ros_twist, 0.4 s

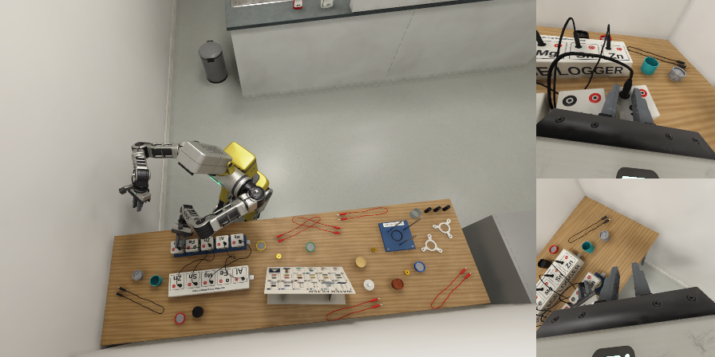R 470 -221 1119, 64 0 -77, 0 -100 0, 23. L 488 2 885, 82 38 -42, 42 -91 0, 23. Base. Camera 372 653 2467, -29 -30 -91, -63 78 -5

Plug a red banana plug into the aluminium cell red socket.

right_twist: {linear: {x: 0.000, y: 0.000, z: 0.000}, angular: {x: 0.00, y: 0.00, z: 0.00}}
right_gripper: {position: 0.023}
left_twist: {linear: {x: -0.057, y: -0.026, z: 0.088}, angular: {x: 0.00, y: 0.00, z: 0.00}}
left_gripper: {position: 0.023}
cmd_vel: {linear: {x: 0.000, y: 0.000}, angular: {z: 0.000}}
